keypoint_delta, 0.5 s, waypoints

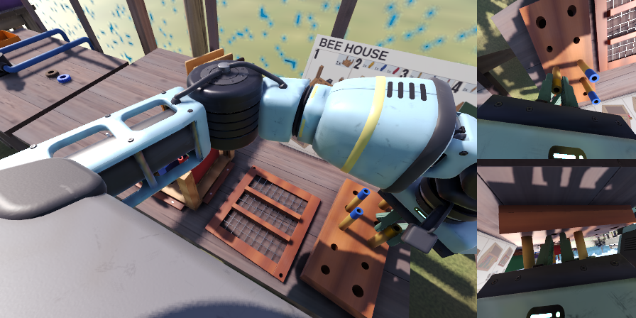R 305 426 170, -75 64 16, -21 0 -98, 14. L 270 378 132, -1 100 0, -43 -1 90, 17. Base. Head 29 52. Camera 484, 0 78 62, 100 0 0

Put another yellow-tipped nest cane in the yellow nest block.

R498514498503506497504505497 L501491500507501487493501517 B500500500
